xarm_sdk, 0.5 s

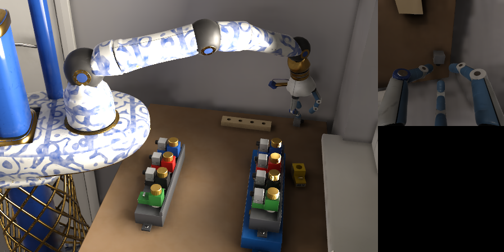R 749 102 886, 24 11 -97, 74 63 25, 38, tips 0 -27 146, 23 13 147, -24 13 147. Base. Camera 199 -1165 1758, 10 81 -58, 99 -13 0
arm.set_servo_cartesian([748.9, 101.8, 886.0, 165.4, 3.8, 129.5])
arm.set_gripper_position(226)
arm.move_thumb(0.0, -26.6, 146.2)
arm.move_index(23.5, 13.3, 146.7)
arm.move_middle(-23.5, 13.2, 147.0)
base.move(0.0, 0.0, 0.0)

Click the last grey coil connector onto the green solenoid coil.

arm.set_servo_cartesian([742.8, 107.0, 857.4, 165.4, 3.8, 123.7])
arm.set_gripper_position(228)
arm.move_thumb(0.0, -27.5, 146.3)
arm.move_index(23.4, 13.3, 146.8)
arm.move_middle(-23.5, 13.0, 146.6)
base.move(0.3, -0.1, 0.0)
